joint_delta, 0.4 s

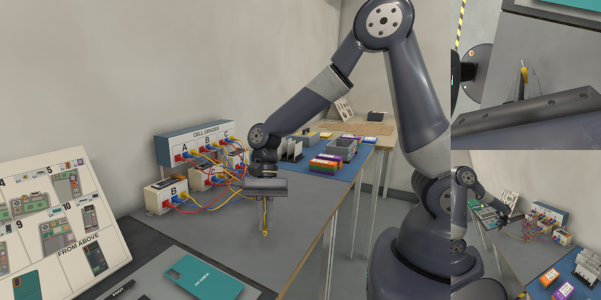R joints -13 31 100 28 59 -124, 400 169 52, -21 36 -91, 86 50 0, 10. Torso joints 417. Base. Camera 141 654 410, 59 -76 -28, -80 -60 -4

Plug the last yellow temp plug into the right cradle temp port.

R526408507498552601490 B500500500
